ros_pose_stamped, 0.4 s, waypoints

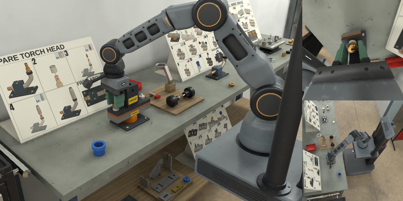R 507 235 107, 1 0 -100, 100 -5 1, 30. Base. Camera -273 878 616, 61 -65 -45, -73 -69 1
pose: {position: {x: 0.5074, y: 0.2347, z: 0.1066}, orientation: {x: 0.723, y: 0.691, z: 0.002, w: 0.002}}
gripper: {position: 0.0300}
base: {forward: 0.0000, left: 0.0000, turn_left: 0.000}

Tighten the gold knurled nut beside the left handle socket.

pose: {position: {x: 0.5073, y: 0.2344, z: 0.1075}, orientation: {x: 0.348, y: 0.938, z: -0.001, w: 0.003}}
